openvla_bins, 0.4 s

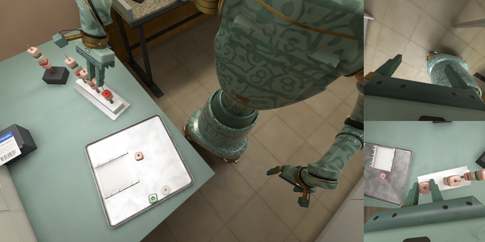R -282 -135 562, -31 68 66, -79 -58 22, 27. L 425 253 720, -5 41 91, -84 -51 18, 110. Base. Camera 1413, 5 -41 -91

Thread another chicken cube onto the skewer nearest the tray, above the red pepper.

125 147 170 128 128 128 46 128 128 128 128 128 128 255 128 128 128
